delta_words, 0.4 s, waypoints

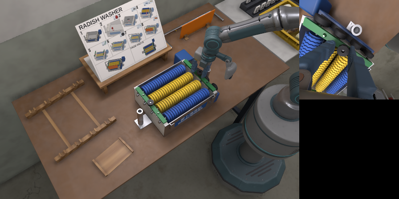R 264 1020 765, 0 100 1, 82 1 -58, 39. Base. Camera 1172, 0 86 52, 100 0 0

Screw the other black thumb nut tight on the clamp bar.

R right 3 away 15 ccw 55 B500500500
